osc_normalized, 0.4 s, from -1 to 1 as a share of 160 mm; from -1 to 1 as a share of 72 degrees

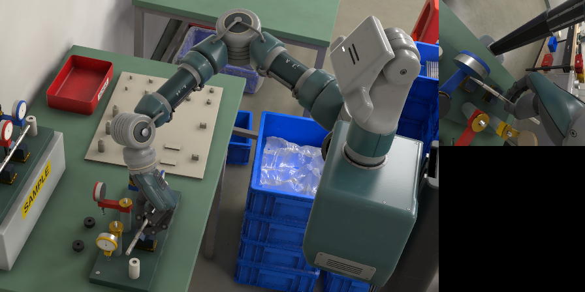R 441 5 101, 24 36 -90, -97 -1 -26, 4, tips 16 35 125, 24 54 125, 6 54 125, -10 43 56, -22 42 51. Base. Camera 115 884 1183, 16 -73 -67, -95 -29 10

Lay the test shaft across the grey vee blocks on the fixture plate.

[-0.001, -0.006, -0.011, 0.000, 0.000, 0.000, 1.00, 0.000, 0.000, 0.000, 0.000, 0.000, 0.000, 0.000, 0.000, 0.000, 0.000, 0.000, 0.000, 0.000, 0.000, 0.000, 0.000, 0.000, 0.000]
